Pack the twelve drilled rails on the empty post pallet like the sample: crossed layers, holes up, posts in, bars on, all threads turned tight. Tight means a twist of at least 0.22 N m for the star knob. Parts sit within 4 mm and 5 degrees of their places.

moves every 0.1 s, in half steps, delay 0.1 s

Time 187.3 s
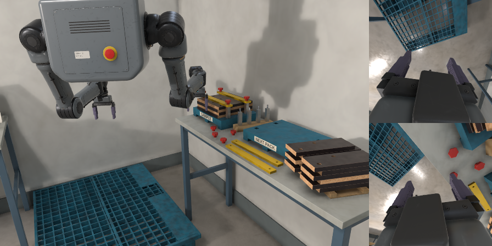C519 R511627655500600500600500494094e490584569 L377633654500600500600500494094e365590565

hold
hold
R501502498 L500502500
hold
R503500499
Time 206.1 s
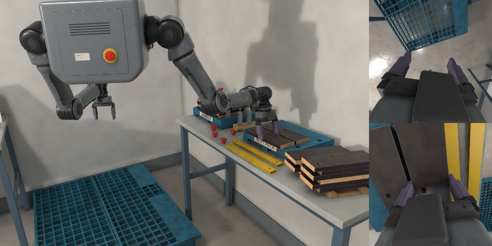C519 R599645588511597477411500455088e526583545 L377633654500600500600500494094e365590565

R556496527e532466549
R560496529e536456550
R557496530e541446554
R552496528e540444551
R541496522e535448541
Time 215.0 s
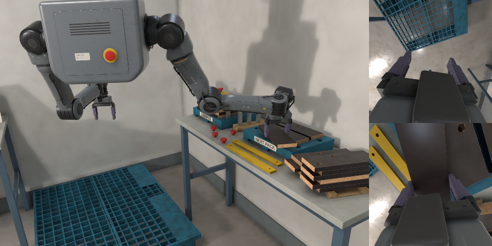C519 R600638578496596526599500516088e521583552 L377633654500600500600500494094e365590565

R476506539500464500500
R480506535500468500500
R482506528500472500500
R485504520500480500500
R492502512500490500500
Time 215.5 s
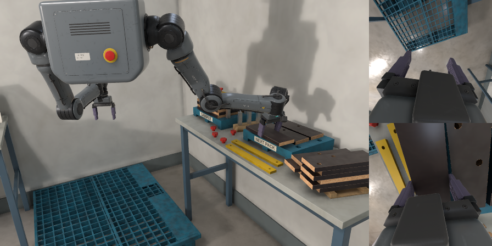C519 R594640587489597523590500543088e522582554 L377633654500600500600500494094e365590565

R496500505500496500500
hold
hold
hold
R502504501
R502508501
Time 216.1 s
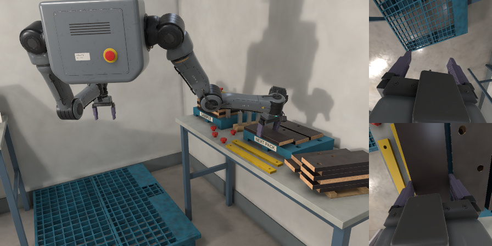C519 R594640588489597523589500545088e523582554 L377633654500600500600500494094e365590565

R500514500
R500518500
R500516500500498500500
R503512499500498500510
hold
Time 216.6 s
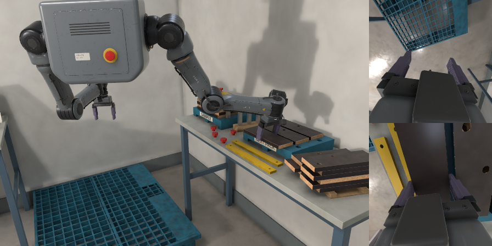C519 R594645588488597523589500545088e524583550 L377633654500600500600500494094e365590565

R500500500
hold
hold
hold
R500500500
R500494500
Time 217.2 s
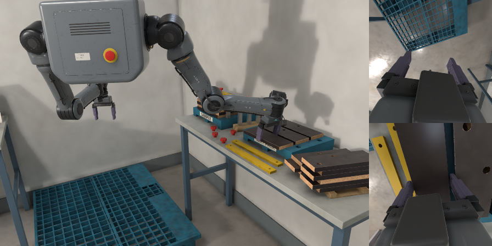C519 R594645588488597523589500545094e524583550 L377633654500600500600500494094e365590565

R500484500
R500470500501502498500
R498462499503502492500
R492464497503504484500e452514524
R487470494501504477500e434526507
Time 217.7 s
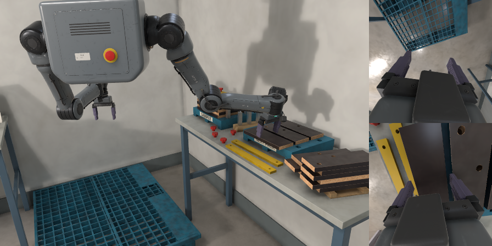C519 R594638587493597525590495544094e518584556 L377633654500600500600500494094e365590565

R485480493503506472500e426538475
R486486491505508466500e429544436
R485488489506506462500e437544392
R487490489506504462460e447536356
R486492491508504463460e460518330
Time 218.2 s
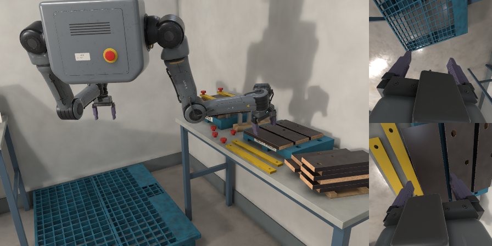C519 R590633585524593528586466538094e500594534 L377633654500600500600500494094e365590565

R484494492510504463460
R481496494510502463500
R481498494510502463460
R480502489512502464471
R481506487512502464500e490464416
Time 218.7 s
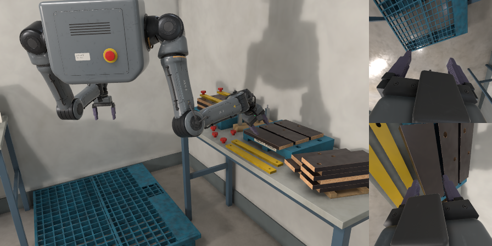C519 R585631583554577534571436531047e498588493 L377633654500600500600500494094e365590565

R481508487513502462500e479478451
R480508489513502462500
R479510487512502464500
R481510487512502464500
R483510488511502468500
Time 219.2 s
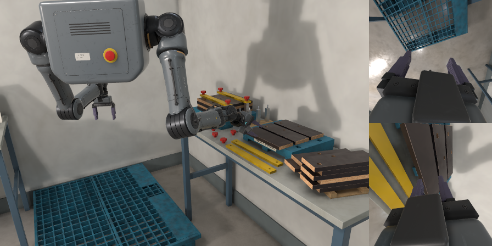C519 R580633580577550541545413521040e489585485 L377633654500600500600500494094e365590565

R484508490509500473500
R487506494506500481500
R493504496504500489500
R496502499504500495500
hold
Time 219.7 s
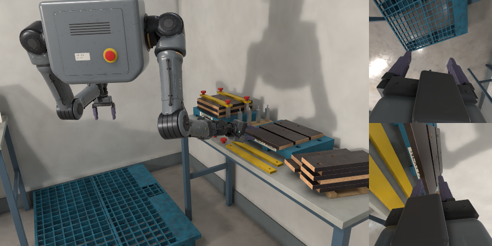C519 R577635578584531543528405515040e485585486 L377633654500600500600500494094e365590565

hold
hold
R503504503501500496500
R505508504503500492500
R507516504506500487500
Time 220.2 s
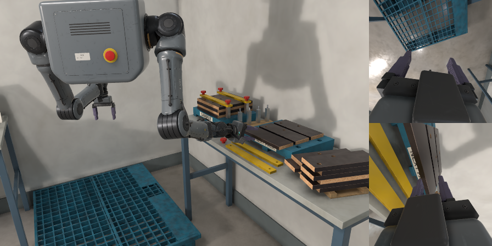C519 R577635578585528544525404513040e485586487 L377633654500600500600500494094e365590565

R511524504510502482500
R513530504512502477500
R512532508513500473500
R513528506510500476500
R513520506508500484500
